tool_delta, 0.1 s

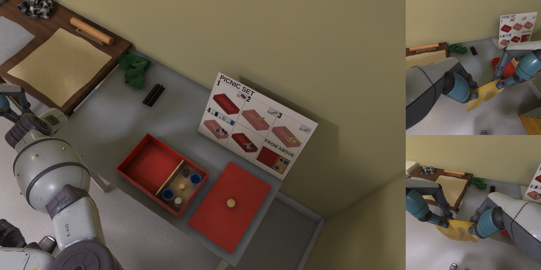R -512 970 492, -53 85 4, 51 28 81, 0, tips 22 49 154, 30 65 156, 7 60 153. L -592 970 538, 24 85 -48, -54 -30 -79, 0, tips 22 -48 154, 32 -64 155, 5 -59 154. Base. Camera 1287, 1 90 45, 100 -1 0

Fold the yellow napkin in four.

R504496489505501504501t503532486i498476489m500493495 L506505489494501496500t503466486i496523490m501509495 B500500500
